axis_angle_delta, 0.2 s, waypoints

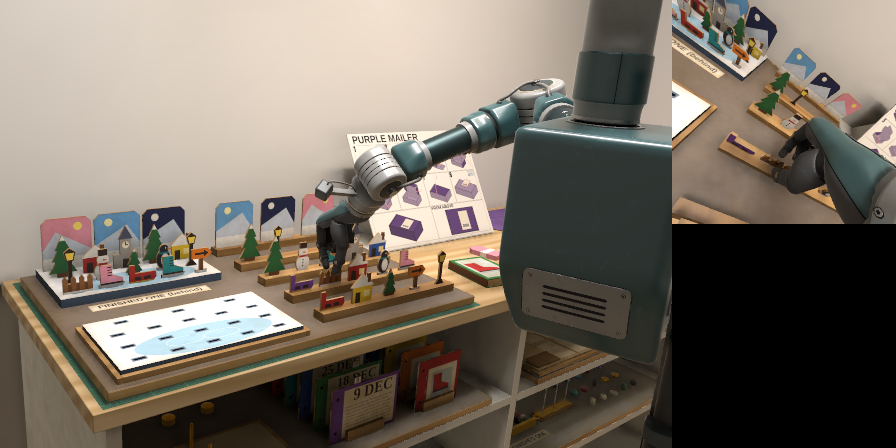R 539 -245 876, 0 0 -100, 92 -39 0, 7, tips 15 31 125, 16 62 126, 6 44 74, -10 40 66, -22 39 59. Base. Camera -88 752 1280, 51 -82 -27, -84 -54 6

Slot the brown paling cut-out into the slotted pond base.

position: -0.1 -0.3 -1.5; rotation: 0.59 -0.23 0.78 0.4; gripper: 0.0; thumb: -0.1 0.6 0.0; index: 0.0 -0.7 0.0; middle: 0.0 -0.1 0.0; ring: 0.0 0.0 0.0; little: 0.0 0.0 0.0
base: 0.0 -0.1 -0.1
